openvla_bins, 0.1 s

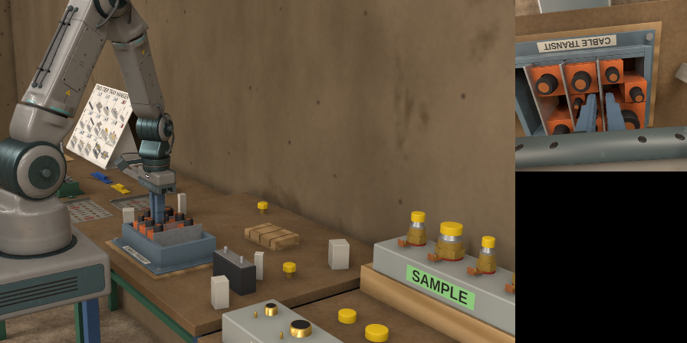R -243 110 1702, 0 97 26, -56 -22 80, 12. Base. Camera 629, 1 -97 -26

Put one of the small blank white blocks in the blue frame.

125 117 130 128 129 128 29 128 128 128
